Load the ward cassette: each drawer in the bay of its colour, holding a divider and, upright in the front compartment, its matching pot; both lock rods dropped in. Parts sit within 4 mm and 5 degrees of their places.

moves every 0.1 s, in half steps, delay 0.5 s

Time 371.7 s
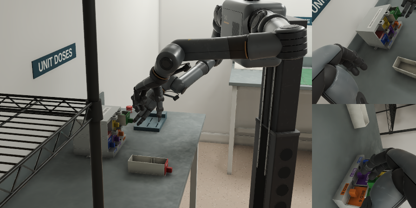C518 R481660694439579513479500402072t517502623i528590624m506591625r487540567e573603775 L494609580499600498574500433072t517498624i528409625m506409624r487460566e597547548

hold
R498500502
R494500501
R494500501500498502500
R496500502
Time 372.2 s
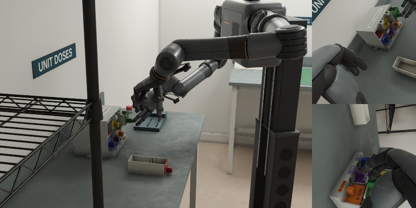C518 R480660694434574514479499402072t517502623i528590624m506591625r487540567e577606772 L494610580499600498574500433072t517498624i528409625m506409624r487460566e597547548

R496500504500500500500
R494500503
R494500501
R496500502
R496500502
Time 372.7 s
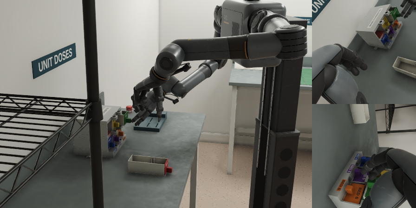C518 R479660695432572513480499402072t517502623i528590624m506591625r487540567e577606772 L494610580499600498574500433072t517498624i528409625m506409624r487460566e597547548

R496500502
R496500502
R496500502
R496500502
R494500501
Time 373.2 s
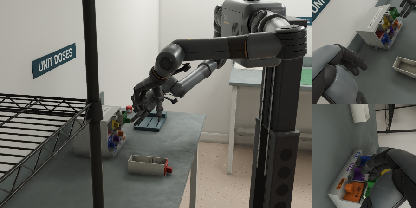C518 R478660695432572513480499402072t517502623i528590624m506591625r487540567e576606773 L494610580499600498574500433072t517498624i528409625m506409624r487460566e597547548

R494500503
hold
R496498502
R496498502
R496500502
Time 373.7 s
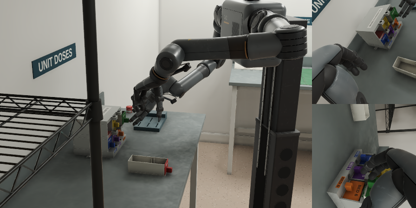C518 R477660696432572513480499402072t517502623i528590624m506591625r487540567e575605773 L494610580499600498574500433072t517498624i528409625m506409624r487460566e597547548

R494500501
R494500501
R496500504
R496500504
R496500504
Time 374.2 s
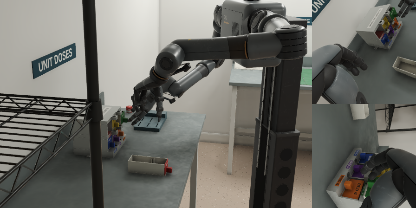C518 R475660696432572513480499402072t517502623i528590624m506591625r487540567e573605773 L494610580499600498574500433072t517498624i528409625m506409624r487460566e597547548

R496500502
R496500502
R496500502
R496500502
R494500501
